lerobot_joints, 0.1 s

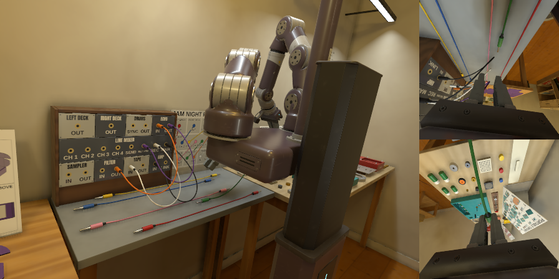R joints 17 10 20 136 90 -38 -21, 285 -401 298, 0 -64 -77, 100 0 0, 12. L joints -54 56 9 100 149 -53 -12, 304 8 151, 5 64 -77, -100 7 0, 22. Torso joints 826. Base. Camera -372 647 456, 72 -66 -21, -65 -75 12
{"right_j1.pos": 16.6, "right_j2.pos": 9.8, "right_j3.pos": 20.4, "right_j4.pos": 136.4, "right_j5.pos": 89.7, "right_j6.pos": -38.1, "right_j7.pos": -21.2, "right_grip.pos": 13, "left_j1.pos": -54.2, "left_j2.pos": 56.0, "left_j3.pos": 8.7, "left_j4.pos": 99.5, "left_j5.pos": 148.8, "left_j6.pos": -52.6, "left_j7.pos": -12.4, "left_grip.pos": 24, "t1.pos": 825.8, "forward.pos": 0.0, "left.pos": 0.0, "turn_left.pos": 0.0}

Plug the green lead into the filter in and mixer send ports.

{"right_j1.pos": 16.6, "right_j2.pos": 9.8, "right_j3.pos": 20.4, "right_j4.pos": 136.4, "right_j5.pos": 89.7, "right_j6.pos": -38.1, "right_j7.pos": -21.3, "right_grip.pos": 1, "left_j1.pos": -54.1, "left_j2.pos": 62.8, "left_j3.pos": 10.4, "left_j4.pos": 94.8, "left_j5.pos": 149.7, "left_j6.pos": -49.1, "left_j7.pos": -9.1, "left_grip.pos": 24, "t1.pos": 825.8, "forward.pos": 0.2, "left.pos": 0.1, "turn_left.pos": 0.0}
